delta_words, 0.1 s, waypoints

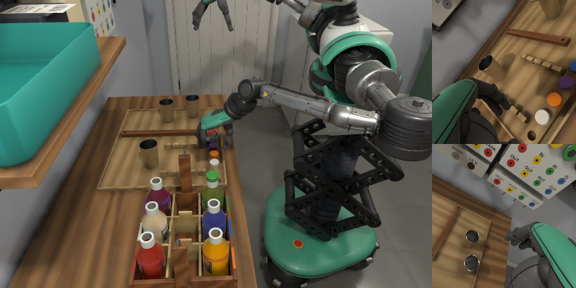R -10 270 1046, 0 100 0, -99 0 17, 96, tips 15 -12 123, 21 106 124, 4 106 125, -13 107 122, -28 104 102. L -3 511 711, 0 100 -1, 94 -1 -34, 42, tips 15 -19 124, 24 -76 125, 7 -76 125, -10 -40 66, -21 -39 59. Base. Camera 641, 0 58 81, 100 0 0

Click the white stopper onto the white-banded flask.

R right 0 tipaway 0 L left 2 down 29 away 28 cw 1 close 1t500500500i500500500m500500500r500500500l499500500 B500500500
